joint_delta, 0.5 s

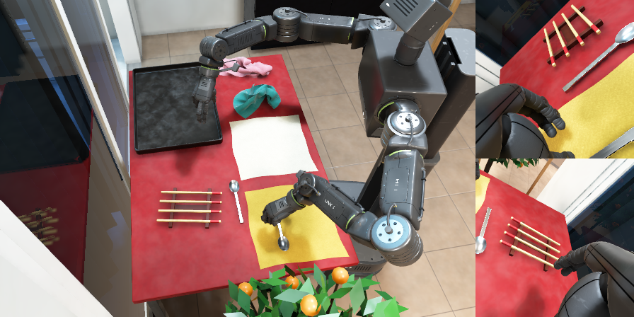R joints 87 15 -80 60 102 -64 -32, 620 18 217, 0 0 -100, 29 96 0, 81, tips 13 -11 103, 20 89 104, 5 90 105, -8 34 55, -18 33 50. L joints 86 83 -122 136 20 -63 94, 384 315 49, 0 0 -100, -96 -27 0, 24, tips 13 -21 105, 20 -58 105, 6 -58 105, -9 -34 55, -18 -33 50. Torso joints 676. Base. Camera 472 901 1161, 3 -59 -81, -100 -6 1

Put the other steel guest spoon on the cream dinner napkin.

R500501500502500500502500t500500500i500500500m500500500r500500500l500500500 L500301569366601474522501t499500500i500500500m500500500r500500500l500500500 B500500500
